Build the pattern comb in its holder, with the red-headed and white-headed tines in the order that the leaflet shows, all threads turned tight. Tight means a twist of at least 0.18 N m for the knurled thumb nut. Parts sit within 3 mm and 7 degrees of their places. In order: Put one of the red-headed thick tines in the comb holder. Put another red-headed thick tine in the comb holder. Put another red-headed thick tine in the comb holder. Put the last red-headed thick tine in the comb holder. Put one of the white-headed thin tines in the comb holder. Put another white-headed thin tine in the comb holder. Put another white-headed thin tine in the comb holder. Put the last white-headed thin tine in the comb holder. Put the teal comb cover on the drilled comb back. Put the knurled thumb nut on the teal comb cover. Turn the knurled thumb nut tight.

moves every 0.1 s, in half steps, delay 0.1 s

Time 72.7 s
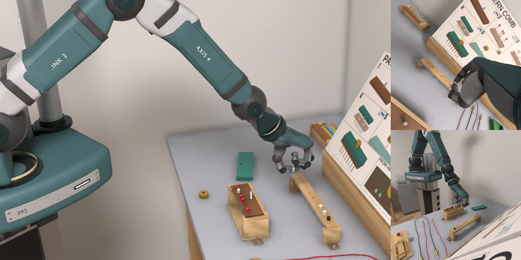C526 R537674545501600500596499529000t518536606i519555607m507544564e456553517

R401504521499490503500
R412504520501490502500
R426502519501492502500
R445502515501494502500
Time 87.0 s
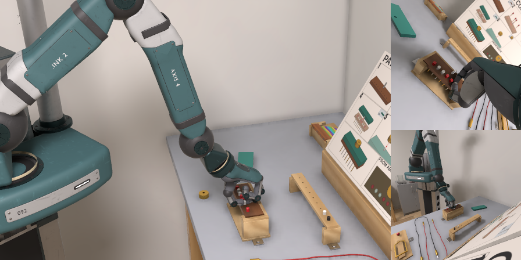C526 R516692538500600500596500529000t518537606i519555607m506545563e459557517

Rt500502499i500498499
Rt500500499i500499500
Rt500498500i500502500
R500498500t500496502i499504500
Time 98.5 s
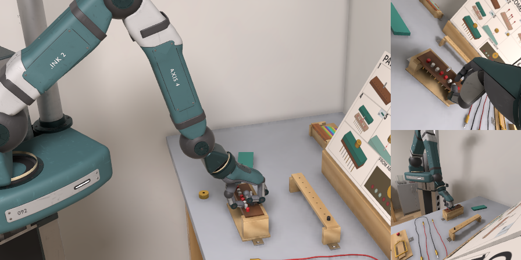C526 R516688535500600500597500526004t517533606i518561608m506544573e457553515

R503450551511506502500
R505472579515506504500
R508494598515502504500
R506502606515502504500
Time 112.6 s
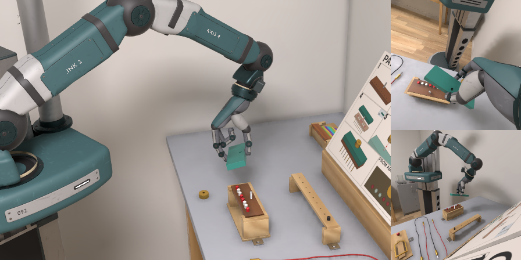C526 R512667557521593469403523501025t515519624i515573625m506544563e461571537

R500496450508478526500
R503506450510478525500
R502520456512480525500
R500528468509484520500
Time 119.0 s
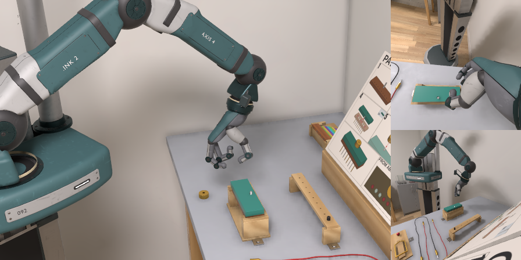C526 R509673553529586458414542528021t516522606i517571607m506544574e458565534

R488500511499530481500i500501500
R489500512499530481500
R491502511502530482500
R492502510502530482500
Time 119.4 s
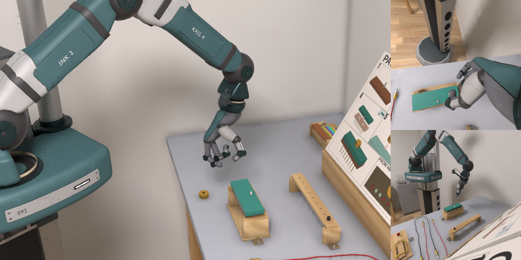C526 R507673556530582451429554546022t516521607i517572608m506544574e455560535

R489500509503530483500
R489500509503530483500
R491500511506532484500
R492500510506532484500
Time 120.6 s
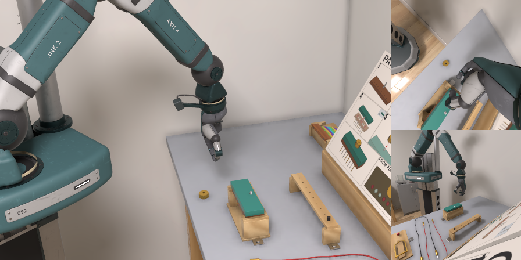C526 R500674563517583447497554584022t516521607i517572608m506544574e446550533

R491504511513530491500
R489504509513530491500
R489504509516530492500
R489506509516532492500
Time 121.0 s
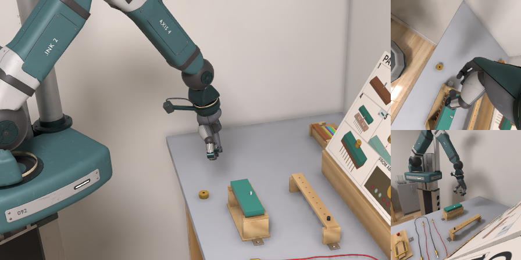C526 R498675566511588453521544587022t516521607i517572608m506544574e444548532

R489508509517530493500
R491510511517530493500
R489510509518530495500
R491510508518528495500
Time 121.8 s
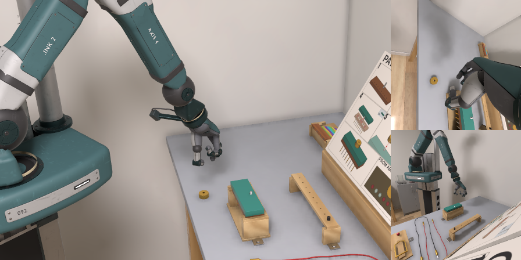C526 R494681570501597477562518577022t516521607i517572608m506544574e443548532

R493520504522528497500
R495522503522526497500
R495524503521524498500
R496526501519522499500
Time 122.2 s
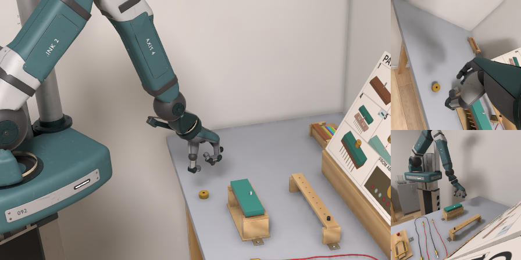C526 R493686572500600493576505564022t516521607i517572608m506544574e445551534

R497534499516518499500
R498544501
R498546501
R500540500
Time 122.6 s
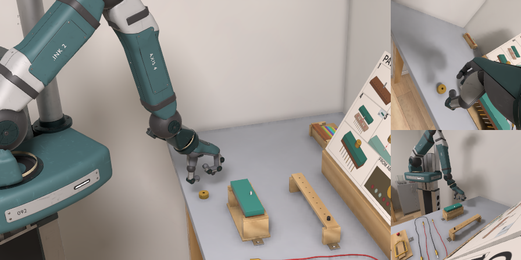C526 R492695572500600500581500558022t516521607i517572608m506544574e450558537

R500526500
hold
R499502498
R499500498
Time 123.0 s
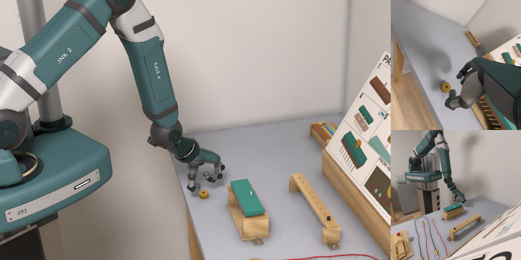C526 R492698572500600500581500558022t516521607i517572608m506544574e452560539

hold
hold
R493516504
R488530508500498500500
R492532506
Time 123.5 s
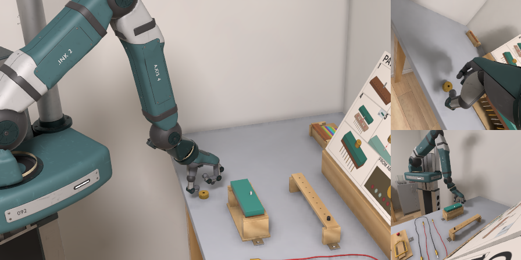C526 R491701573500600500581500559022t516521607i517572608m506544574e453563540

R497526502500498500500
R498520501
R500516500
R500510500
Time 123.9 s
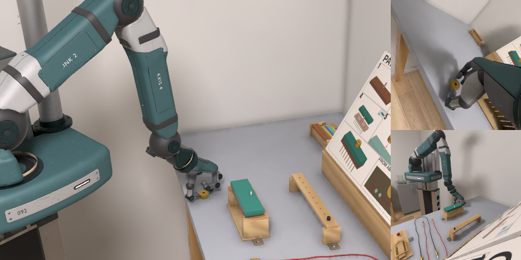C526 R491707573500600500580500560022t516521607i517572608m506544574e455567542

hold
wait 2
Rt501505500i500495500
hold
Ri501495500
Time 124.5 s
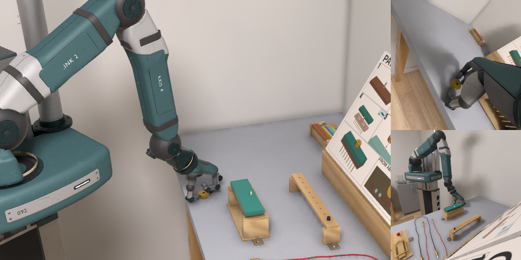C526 R491707574500600500580500560018t517524607i517570608m506544574e455568542

Ri501495500
Rt500501500i500495500
Rt500502500i500495500
Rt500500499i500499499
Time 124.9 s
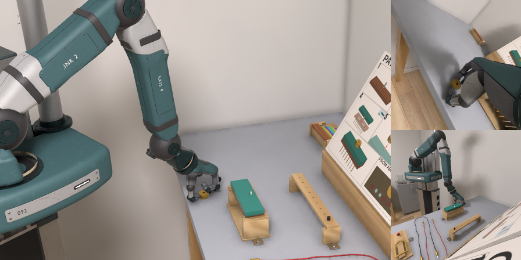C526 R491707574500600500580500560012t517526607i518564608m506544574e455568542

Rt500503498i500497498m500500498
Rt500506497i501494497m500500497
Rt500507498i501493497m500500497
Rt501508497i502491496m500500497
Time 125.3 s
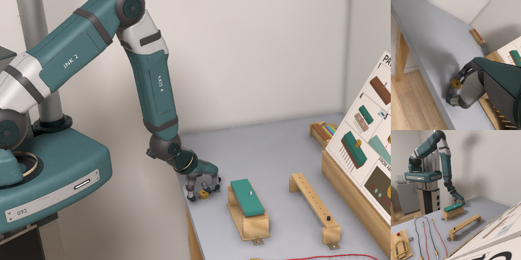C526 R491707573500600500580500560011t517528606i518564608m506544572e455568542

R500498500t500505498i501493498m500500497
R500488500t501503498i501495498m500500497
R500474500t500503499m500500497
R499456498m500500497
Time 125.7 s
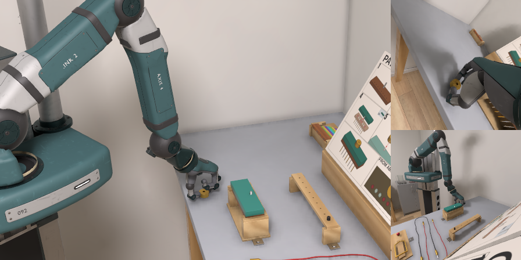C526 R491703574500600500580500560011t518528607i518564608m506544567e454565542

R499436498i501494498m500500497
R502422499
R504412495500502500500m500500497
R520424479500508500500
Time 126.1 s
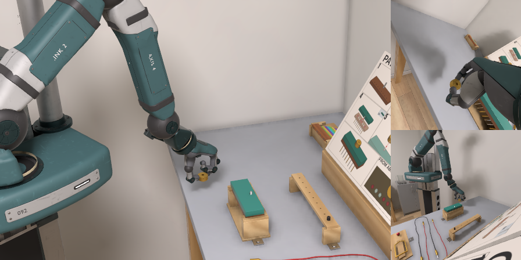C526 R492686573500600500581500559011t518528607i518564608m506544564e446552535

R544450458500514500500t500503498i501494497m500501498
R562476442498518501500
R568492433498522501500
R570498432500522500500t500504498
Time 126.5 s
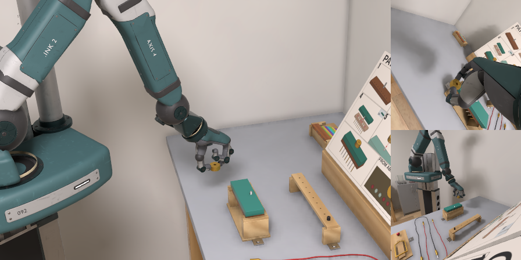C526 R503681562499600500588500548012t518528607i518564608m506545563e447548527

R570500429500520500500t500505497i501493496
R565502432499518498500t499506497i501492496
R556506440499516498500t500507497i502491496
R542512455500512500500t500508496i502490495
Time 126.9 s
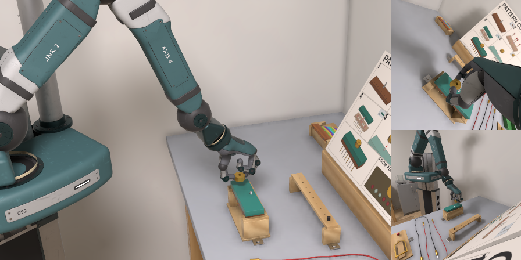C526 R516682548500600500594500535011t517528607i518564608m506545563e453551520

R527516472t500507497
R513514484499502498500t500506497i501491496
R503508493t500503498i501494497
hold
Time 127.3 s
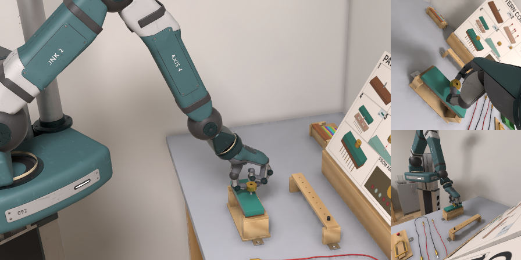C526 R520684545500600500595500533012t517528607i518564608m506545563e456553519

hold
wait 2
R500502500
R500504500
R501506502
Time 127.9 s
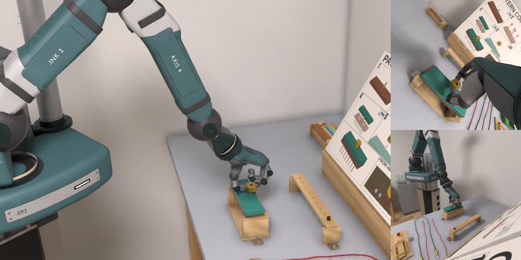C526 R520685545500600500595500533012t518528607i518564608m506545563e456554519

R500508500
R500506500
R500504500
R500504500
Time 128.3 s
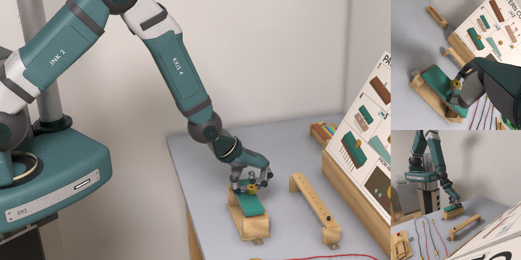C526 R520686545500600500595500533012t518528607i518564608m506545563e457555519

R500504500
R500502500
hold
R500502500i501493497
Rt499505498i501492497
Ri501491496
Rt500502499i500500499m500500501
Rt501498500i501504500m500500502
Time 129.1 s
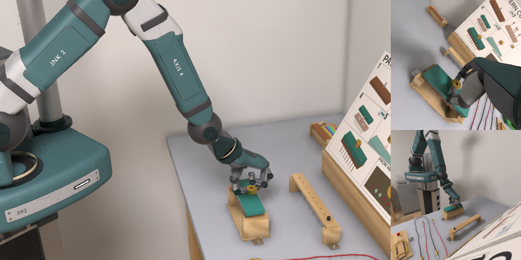C526 R520687545500600500595500533012t518528607i518565608m506545563e457555519

Rt499497500i502505500m500500503
Rt495498500i506503500
Rt489501500i510499500m500500502
Rt487503500i511496500m500500502
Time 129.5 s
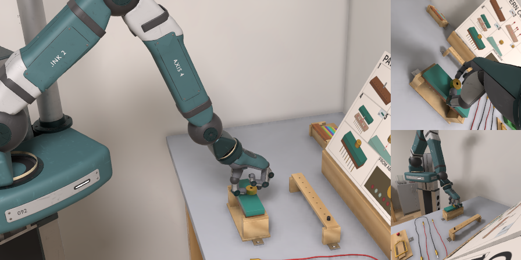C526 R520687545500600500595500533016t512526607i524568608m506545566e457555519

Rt490504500i507495500
Rt497505500i502495500m500500502
Rt502506499i498494499
Rt504506499i496493499
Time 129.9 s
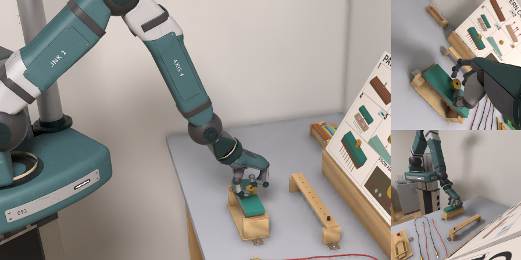C526 R520687545500600500595500533007t504531607i530562608m506545568e457555519

Rt505504499i497495499
Ri498497499
Rt506502499i497498499m500500501
Rt507502499i495499499
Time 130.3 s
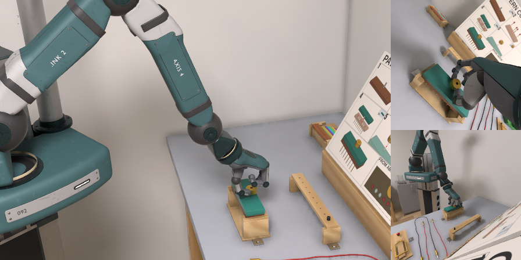C526 R520687545500600500595500533006t506532607i529560608m506545569e457555519

Rt508501498i494499498
Rt509501498i494498498
Rt509501498i494497498
Rt508502498i495496498
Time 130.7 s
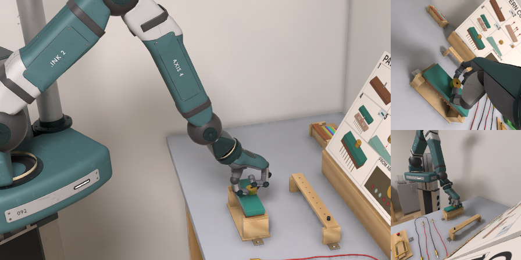C526 R520687545500600500595500533010t514530608i521565609m506545569e457555519

Rt506502498
Rt503498499i498500499
Rt503497499i499503499
Rt501497500i499504500
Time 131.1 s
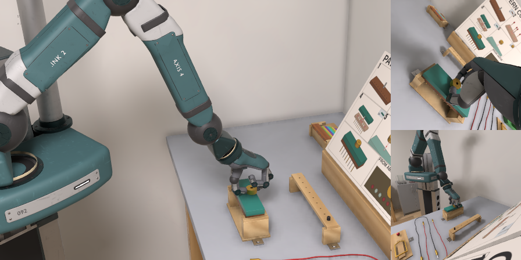C526 R520687545500600500595500533013t519527607i517566608m506545569e457555519

Rt497498500i503503500
Rt491500500i509500500
Rt486502500i513497500
Rt487503500i511495500
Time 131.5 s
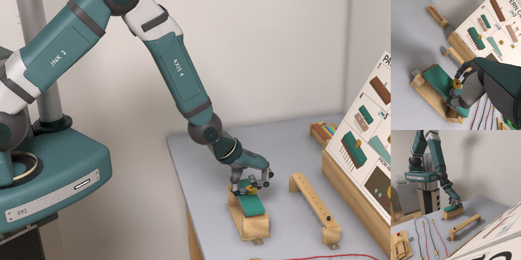C526 R520687545500600500595500533015t510526607i526568608m506545569e457555519

Rt493504500i505495500
Rt500506499i499494499
Rt504507499i497493499
Rt505505499i497495499
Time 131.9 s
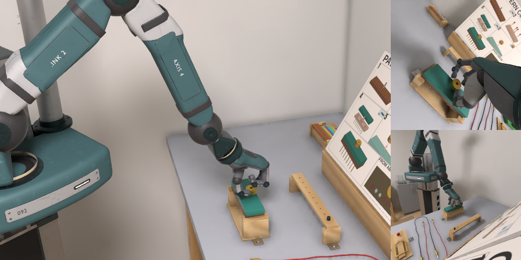C526 R520687545500600500595500533006t505532607i530560607m506545569e457555519

Ri497497499
Rt505503499
Rt506502499i496499499
Rt507501499i494499499
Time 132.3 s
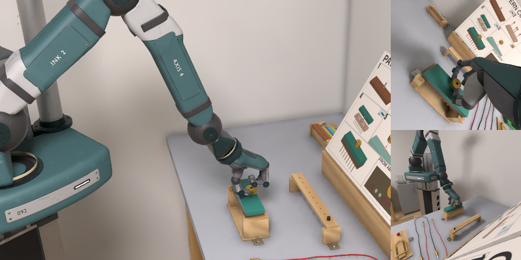C526 R520687545500600500595500533006t507532607i528561608m506545569e457555519

Rt508501498i493499498
Rt509501498i494497498
Rt508501498i494496498
Rt507502498
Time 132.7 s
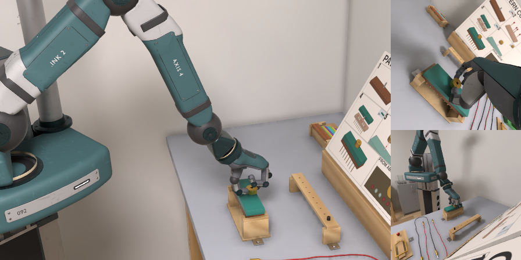C526 R520687545500600500595500533010t516530608i520565609m506545569e457555519

Rt504498499i498499499
Rt503498499i500502499
Rt501497499i499504499
Rt498498500i501503500
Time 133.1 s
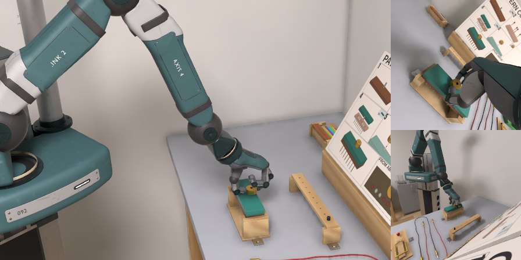C526 R520687545500600500595500533015t520526606i517568608m506545569e457555519

Rt492499500i506501500
Rt487501500i512498500
Rt486503500i512496500
Rt491504500i507495500
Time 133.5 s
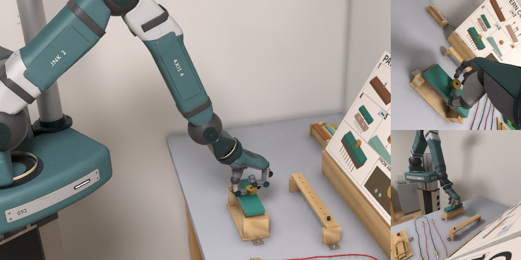C526 R520687545500600500595500533014t507527607i528567608m506545569e457555519

Rt498505500i502494500
Rt503506500i498493499
Rt504506499i497493498
Rt504504499i497496499
